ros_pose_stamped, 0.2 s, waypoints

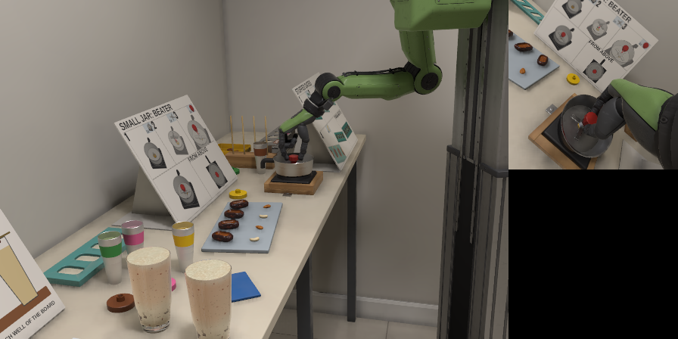R 351 -247 93, 0 0 -100, 97 -24 0, 14, tips 15 26 125, 15 65 125, 6 44 73, -10 41 65. Base. Camera 621 1272 510, -10 -95 -28, -99 11 -5
pose: {position: {x: 0.3508, y: -0.2465, z: 0.0926}, orientation: {x: 0.788, y: 0.616, z: 0.002, w: 0.001}}
gripper: {position: 0.0135}
thumb: {thumb_x: 0.0151, thumb_y: 0.0261, thumb_z: 0.1246}
index: {index_x: 0.0150, index_y: 0.0649, index_z: 0.1255}
middle: {middle_x: 0.0064, middle_y: 0.0443, middle_z: 0.0733}
ring: {ring_x: -0.0098, ring_y: 0.0409, ring_z: 0.0650}
base: {forward: 0.0000, left: 0.0000, turn_left: 0.000}

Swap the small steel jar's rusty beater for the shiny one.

pose: {position: {x: 0.3506, y: -0.2457, z: 0.0938}, orientation: {x: 0.792, y: 0.610, z: 0.001, w: 0.001}}
gripper: {position: 0.0202}
thumb: {thumb_x: 0.0161, thumb_y: 0.0215, thumb_z: 0.1247}
index: {index_x: 0.0141, index_y: 0.0699, index_z: 0.1255}
middle: {middle_x: 0.0063, middle_y: 0.0443, middle_z: 0.0725}
ring: {ring_x: -0.0098, ring_y: 0.0409, ring_z: 0.0642}
